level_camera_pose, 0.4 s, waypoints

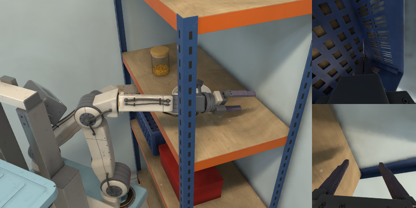R 273 603 862, 91 24 33, 36 -87 -35, 80. L 39 1048 1383, 68 74 -5, 74 -68 -4, 1. Camera 1165, -3 57 82, 100 5 0
R568651465591524533536413465080 L510762596568574495574432496001

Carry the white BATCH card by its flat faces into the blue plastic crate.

L512766596568574496573432496000
